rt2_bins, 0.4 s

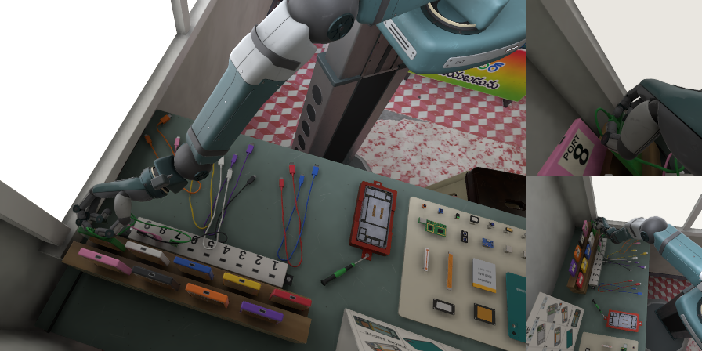R 187 -788 965, 67 -67 -31, -71 -70 -1, 3, tips 18 34 106, 18 60 107, 6 44 70. Base. Camera 456 -595 1599, -39 22 -89, 36 93 7

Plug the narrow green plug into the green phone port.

0 128 128 128 128 128 128 234 128 128 127 128 128 128 128 128 131 128 128 128
